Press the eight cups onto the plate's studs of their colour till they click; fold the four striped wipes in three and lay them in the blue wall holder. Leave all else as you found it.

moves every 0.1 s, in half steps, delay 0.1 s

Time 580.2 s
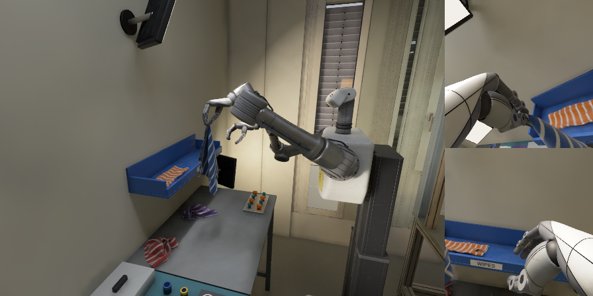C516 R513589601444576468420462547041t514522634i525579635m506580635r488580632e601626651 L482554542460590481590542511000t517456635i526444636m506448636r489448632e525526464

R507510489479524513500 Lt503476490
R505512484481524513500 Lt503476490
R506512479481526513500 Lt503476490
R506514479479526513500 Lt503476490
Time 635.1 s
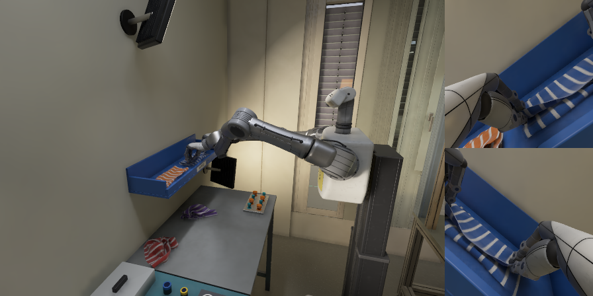C516 R467618643462592505408462512000t517544635i526552635m506552635r489552632e595597658 L451619594464592514586539468000t518454634i526444636m506448636r489448632e522547500

Rt503524490 Lt502478491
Rt503524490 Lt502478491
Rt503524490 Lt502478491
Rt503524490 Lt502478491
Rt503524490 Lt502478491
Rt503524490 Lt502478491
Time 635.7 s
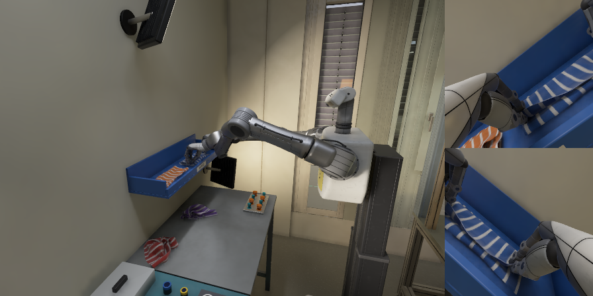C516 R468619643463593505408463512000t517544635i526552635m506552635r489552632e595597659 L452619594465593513587537467000t518454634i526444636m506447636r489448632e522546501

Rt503524490 Lt502478491
Rt503524490 Lt502478491
Rt503524490 Lt502478491
Rt503524490 Lt502478491
Rt503524490 Lt502478491
Rt503524490 Lt502478491
Rt503524490 Lt502478491
Rt503524490 Lt502478491
Rt503524490 Lt502478491
Rt503524490 Lt502478490
Rt503524490 Lt502478490
Rt503524490 Lt502478491
Rt503524490 Lt502478491
Rt503524490 Lt502478491
Rt503524490 Lt502478491
Rt503524490 Lt502478491
Rt503524490 Lt502478491
Rt503524490 Lt502478491
Rt503524490 Lt502478491
Rt503524490 Lt502478491
Rt503524490 Lt502478491
Rt503524490 Lt502478491
Rt503524490 Lt502478491
Rt503524490 Lt502478491
Rt503524490 Lt502478491
Rt503524490 Lt502478491
Rt503524490 Lt502478491
Rt503524490 Lt502478491
Rt503524490 Lt502478491
Rt503524490 Lt502478490
Rt503524490 Lt502478490
Rt503524490 Lt502478491
Rt503524490 Lt502478491
Rt503524490 Lt502478491
Rt503524490 Lt502478491
Rt503524490 Lt502478491
Rt503524490 Lt502478491
Rt503524490 Lt502478491
Rt503524490 Lt502478491
Rt503524490 Lt502478491
Rt503524490 Lt502478491
Rt503524490 Lt502478491
Rt503524490 Lt502478491
Rt503524490 Lt502478491
Rt503524490 Lt502478491
Rt503524490 Lt502478491
Rt503524490 Lt502478491
Rt503524490 Lt502478491
Rt503524490 Lt502478491
Rt503524490 Lt502478490
Rt503524490 Lt502478490
Rt503524490 Lt502478491
Rt503524490 Lt502478491
Rt503524490 Lt502478491
Rt503524490 Lt502478491
Rt503524490 Lt502478491
Rt503524490 Lt502478491
Rt503524490 Lt502478491
Rt503524490 Lt502478491
Rt503524490 Lt502478491
Rt503524490 Lt502478491
Rt503524490 Lt502478491
Rt503524490 Lt502478491
Rt503524490 Lt502478491
Rt503524490 Lt502478491
Rt503524490 Lt502478491
Rt503524490 Lt502478491
Rt503524490 Lt502478491
Rt503524490 Lt502478491
Rt503524490 Lt502478490
Rt503524490 Lt502478490
Rt503524490 Lt502478491
Rt503524490 Lt502478491
Rt503524490 Lt502478491
Rt503524490 Lt502478491
R503496495t502519492i497492496m500497497r500503500 L503496497t502483493i497510496m500504497r500497500
R504494494500502500500t500503497i499505500m501508500r500512501 L505494496t499499498i498498499m500493499r500488501
R505494496t498488499i501516501m501513499r500517501 L505494496t498513500i499485501m500488498r500483501
R505494496t498485499i500516500m501518500r500517499 L505494496503502501500t497518500i499483500m500483500r500483500
R505494496t498485500i499514498m500515501r500509499 L505494496t497517500i499487499m500484500r500489499
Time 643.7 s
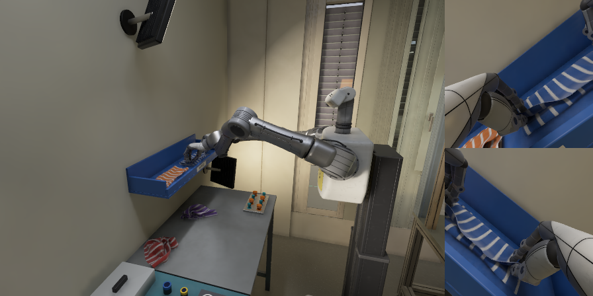C516 R468618643463593505408463513007t517538634i526561637m507562634r489566632e595597659 L452619594465593513587537467007t517460634i525435636m506439634r489435632e522546501

R505494496t499493500i499510499m500508501r500505499 L504494494t499508500i500496499m500491501
R505496496501500502500t500499500i500505500 Lt500502500m500497500
hold
L504498499m500501500
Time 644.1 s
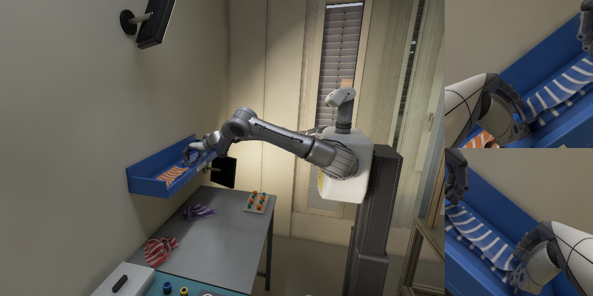C516 R469618643463593505408462513028t515528634i525573635m507573635r489573631e596597659 L453618593465593514586538467029t515472634i525427635m507426635r489427631e522546499

hold
hold
hold
R501490497 L503492495
R503482497 L503484495
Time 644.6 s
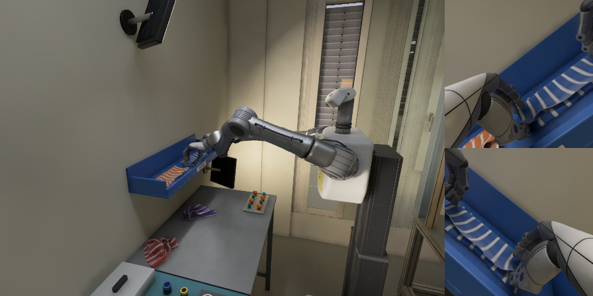C516 R469618643463593505408462513028t515529634i525573635m507573635r489573631e596597659 L453618594465593514586538467028t515472634i525427635m507427635r489427631e522546500

R503472497 L504474494
R504468494 L504468494
R504466494 L504466494499498498500
R504466494499500498500 L504468494
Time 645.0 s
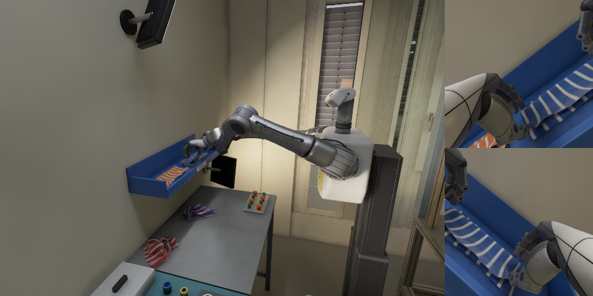C516 R469612643463593505408462513028t515529634i525573635m507573635r489573631e596594659 L453613593465593514586538467028t515472634i525427635m507427635r489427631e523543499

R503474497 L505474496
R501482497 L503482495e507494508
hold
hold
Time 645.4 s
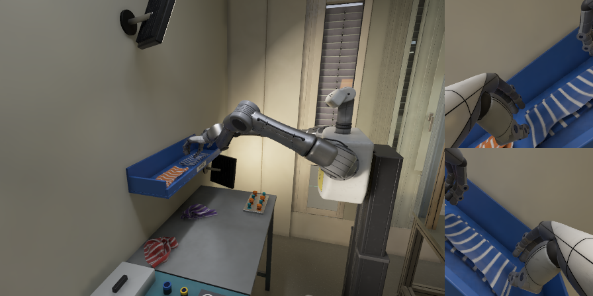C516 R469608642463593505408463513028t515529634i525573635m507573635r489573631e595591659 L453609593465593513587537467028t515472634i525427635m507427635r489427631e524539498

hold
hold
R513480494t499496500i500504500m500504500r500504500 L510484492t499503500i500496500m500496500r500496500
R526462489501500502500t499495500i500505500m500506500r500506500 L522466489t499504500
R544450481 L534450480501502502500
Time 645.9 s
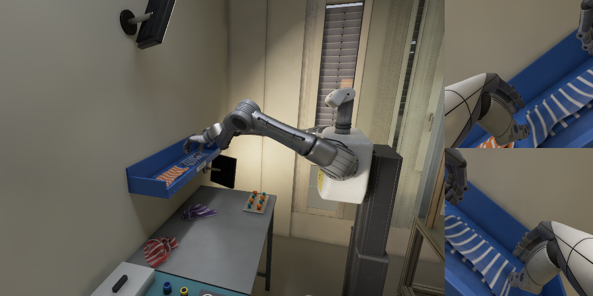C516 R470606642463593505408463513032t515527634i525575635m507575635r489575631e596591660 L454607593466593513587537467032t515473634i525425635m507425635r489424631e525538498

R560452472500500500500m500502500r500502500e529470518 L546448472
R571468466501500496500 L551462456498504501500m500499500
R577488460500500494500 L554482446497506499500e507464451
R578506457500500494500 L554498440499508496500e503470446
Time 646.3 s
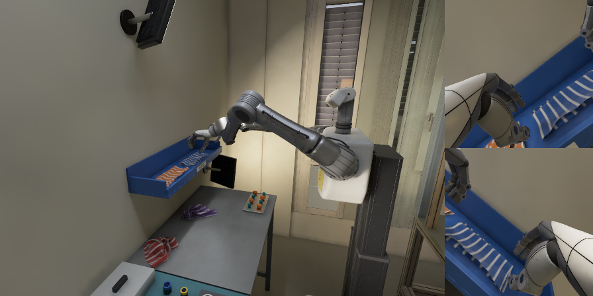C516 R483598637463593506408463513038t514524634i525578635m507578635r489579631e603585664 L463598586465592514586538465036t514476634i525423635m507423635r489423631e527529491

R577510458498500494500 L552506441499508496500
R577514458497500492500 L554508440499508496500
R574522456499500492500 L556510439499508496500
R558542460499498492500 L553510438497506497500e501490445
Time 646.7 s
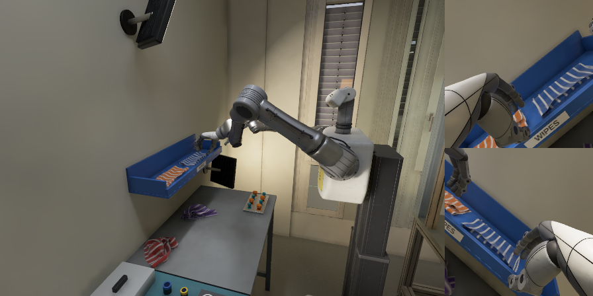C516 R499601629467594505407466514038t514524634i525578635m507578635r489579631e612585668 L474599575467593516584537460036t514476634i525423635m507423635r489423631e527524478

R538562462497498492500 L551516437496508495500e501492447
R521578468497500492500 L542530442498510494500e493508448
R510584472500500494500 L530546446499510496500e483526449
R506586473500500494500 L517562450499512496500e475544458
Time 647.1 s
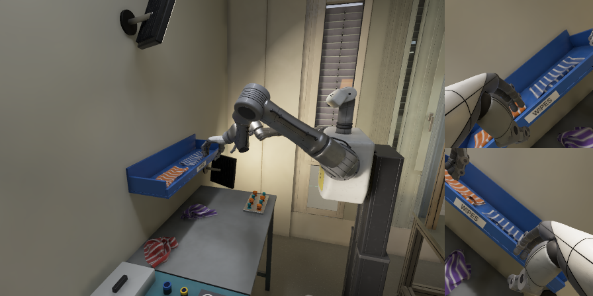C516 R506614622471595504405470514038t514524634i525578635m507578635r489579631e616590668 L484604564469594517582535455036t514476634i525423635m507423635r489423631e527523465

R506584473 L508568455497512497500e472550461
R508584474499500496500 L505570458499512498500e473556463
R508584474499500496500 L508568461499512498500
R508584474499500496500 L508568461499514498500
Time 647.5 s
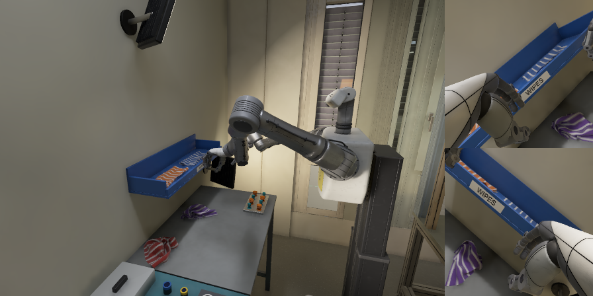C516 R507632617474596504405474514038t514524634i525578635m507578635r489579631e615600667 L486618555472594518578534448036t514476634i525423635m507423635r489423631e522532456

R508582474501500496500 L506568460499512498500
R506582475501500496500e494550481 L503568459499512498500e482560460
R506582475501500496500e494548481 L504568461499512498500e486556465
R507574477 L505560465499512498500e489552468
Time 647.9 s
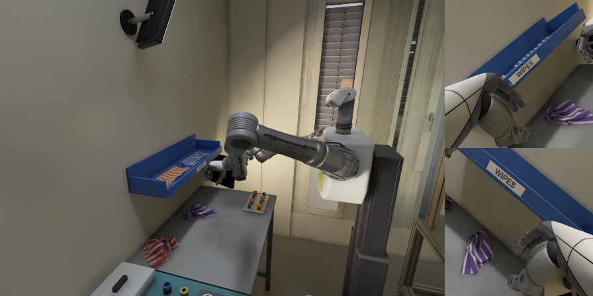C516 R508650612477597504404477514038t514524634i525578635m507578635r489579631e614612663 L487632547474595520573532440036t514476634i525423635m507423635r489423631e518544448

R506564479499500498500 L506552468499510498500e492548469
R506548485499500498500 L505538477499508498500e494538477
R504534488499500498500 L505528484e496528487
R504516494 L503512491e497514492
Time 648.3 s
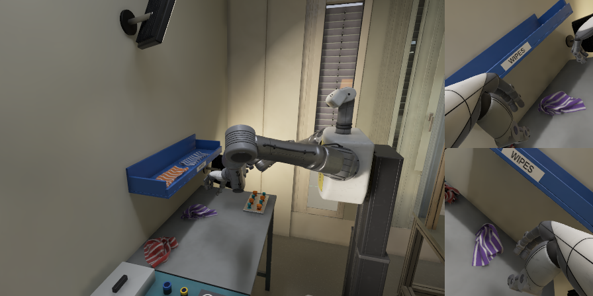C516 R509662609479598503403478514038t514524634i525578635m507578635r489579631e614620660 L488642542477595521570531435036t514476634i525423635m507423635r489423631e517553441

Le498506501
R502498499 L502498499500502500500
hold
hold
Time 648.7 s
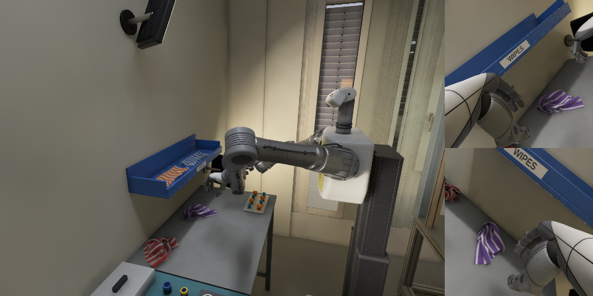C516 R509664608479598503403479514038t514524634i525578635m507578635r489579631e614622659 L488644541477595521569531435036t514476634i525423635m507423635r489423631e516555440

hold
hold
R502498499 L503498501
L501498502
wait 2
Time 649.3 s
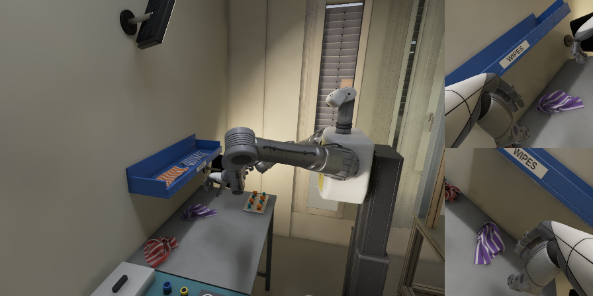C516 R509664608479598503403479514038t514524634i525578635m507578635r489579631e614622659 L488644542477595521569531435036t514476634i525423635m507423635r489423631e516555440

R502498499
hold
R497504497500504500500
R487514494499510498500
R475526489499516496500
R464536487499524496500
